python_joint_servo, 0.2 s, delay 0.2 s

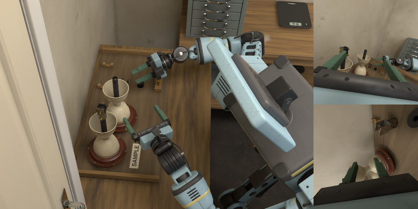R joints -37 43 60 116 -60 16 43, 356 -614 146, 96 -4 -29, -29 11 -95, 48. L joints 84 -9 -52 91 -112 35 -20, 468 -272 323, 9 -100 3, -100 -9 -1, 110. Torso joints 336. Base. Camera 822 651 1523, -27 -60 -76, -92 40 1
right.servo_j([-0.648, 0.753, 1.042, 2.028, -1.056, 0.284, 0.752])
right.gripper.move(0.048)
left.servo_j([1.459, -0.149, -0.913, 1.593, -1.961, 0.610, -0.353])
left.gripper.move(0.110)
torso.move(0.336)
base.move(0.000, 0.000, 0.000)

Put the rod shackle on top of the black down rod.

right.servo_j([-0.452, 0.847, 1.139, 1.710, -1.087, 0.884, 0.016])
